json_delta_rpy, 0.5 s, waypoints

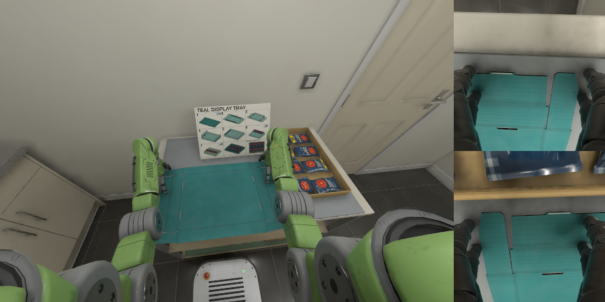R 556 -273 24, -4 0 -100, -100 -1 4, 126, tips 18 -75 146, 18 74 147, -18 74 147, -18 -75 146. L 547 288 24, -3 0 -100, 100 2 -3, 126, tips 18 74 146, 18 -74 147, -18 -74 147, -18 75 146. Base. Camera 111 -7 740, 65 -6 -76, -9 -100 0

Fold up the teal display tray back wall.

{"right": {"position": {"x": 0.0, "y": 0.0, "z": 26.0}, "rotation": {"roll": -0.3, "pitch": 0.2, "yaw": 0.0}, "thumb": {"thumb_x": 0.0, "thumb_y": 0.5, "thumb_z": 0.7}, "index": {"index_x": 0.0, "index_y": -0.1, "index_z": 0.1}, "middle": {"middle_x": 0.0, "middle_y": -0.1, "middle_z": 0.1}, "ring": {"ring_x": 0.0, "ring_y": 1.3, "ring_z": 0.6}}, "left": {"position": {"x": 0.0, "y": 0.0, "z": 26.0}, "rotation": {"roll": 0.0, "pitch": 0.4, "yaw": -0.1}, "thumb": {"thumb_x": 0.0, "thumb_y": -0.5, "thumb_z": 0.2}, "ring": {"ring_x": 0.0, "ring_y": -1.2, "ring_z": 0.3}}, "base": {"forward": -0.2, "left": -0.2, "turn_left": 0.0}}
